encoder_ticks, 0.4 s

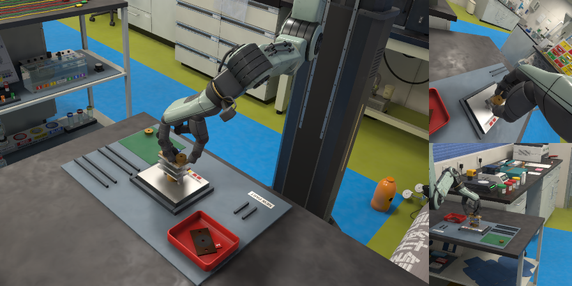R joints -18 9 94 -36 -94 73, 577 36 113, 0 0 -100, 48 -88 0, 26, tips 19 33 148, 31 77 150, 7 79 150, -14 51 70. Torso joints 762. Base. Camera 1066 585 641, -61 -57 -56, -71 70 8
1847,2151,3121,1634,976,2880,26,19,33,148,31,77,150,7,79,150,-14,51,70,762,0,0,2048

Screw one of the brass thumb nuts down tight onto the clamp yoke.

1919,2063,3230,1784,1181,2493,30,19,31,148,31,81,150,8,80,150,-14,49,79,762,0,0,2048
